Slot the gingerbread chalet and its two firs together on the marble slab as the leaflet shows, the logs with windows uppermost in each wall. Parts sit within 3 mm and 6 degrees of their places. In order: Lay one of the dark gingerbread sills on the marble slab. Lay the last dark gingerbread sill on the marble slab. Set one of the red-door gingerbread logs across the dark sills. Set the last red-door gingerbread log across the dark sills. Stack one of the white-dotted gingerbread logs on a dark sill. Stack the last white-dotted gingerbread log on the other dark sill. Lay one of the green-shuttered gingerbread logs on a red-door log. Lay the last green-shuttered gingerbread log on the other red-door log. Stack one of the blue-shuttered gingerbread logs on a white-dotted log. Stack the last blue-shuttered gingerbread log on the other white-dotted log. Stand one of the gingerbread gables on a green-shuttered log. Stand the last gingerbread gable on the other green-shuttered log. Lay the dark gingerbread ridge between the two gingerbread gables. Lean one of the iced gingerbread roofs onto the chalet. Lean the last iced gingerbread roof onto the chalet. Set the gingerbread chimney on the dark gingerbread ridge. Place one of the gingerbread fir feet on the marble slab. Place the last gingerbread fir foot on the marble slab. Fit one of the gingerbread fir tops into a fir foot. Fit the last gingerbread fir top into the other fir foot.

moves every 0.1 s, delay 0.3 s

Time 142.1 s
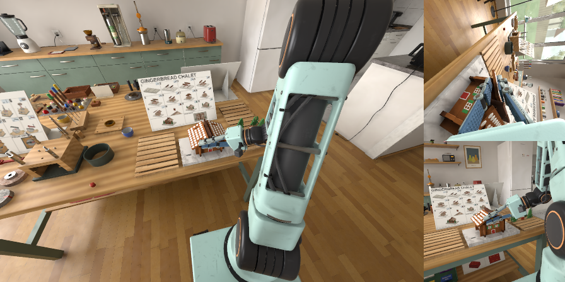C546 R494616358412543519455412487017e537509305

R533493507506486492500
R529495512507485491500
R525496515508484491500
R522497516507485491500
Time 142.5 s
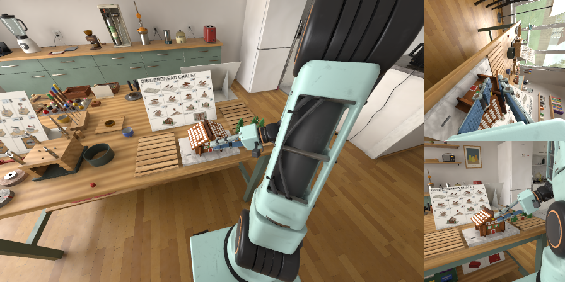C546 R509611355413548512451416476020e540508303

R520498517507486491500
R519499517508485491500
R518499517508485492500
R517499518508486491500
